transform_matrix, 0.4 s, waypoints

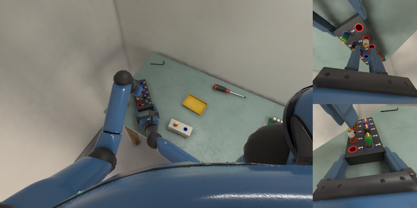R 496 -58 23, 94 1 -34, 1 -100 0, 90. L 559 -31 93, 24 -20 -95, 64 77 0, 26. Camera 93 -16 803, 47 -12 -87, -25 -97 0
right matrix: 0.337 0.006 0.942 0.496 0.002 -1.000 0.005 -0.058 0.942 0.000 -0.337 0.023; gripper: 0.090
left matrix: -0.730 0.639 0.241 0.559 0.607 0.769 -0.201 -0.031 -0.314 0.000 -0.950 0.093; gripper: 0.026

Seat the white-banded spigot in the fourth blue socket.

right matrix: 0.337 0.004 0.941 0.497 0.001 -1.000 0.003 -0.058 0.941 0.000 -0.337 0.023; gripper: 0.080
left matrix: -0.731 0.639 0.240 0.559 0.608 0.769 -0.199 -0.029 -0.311 0.001 -0.950 0.066
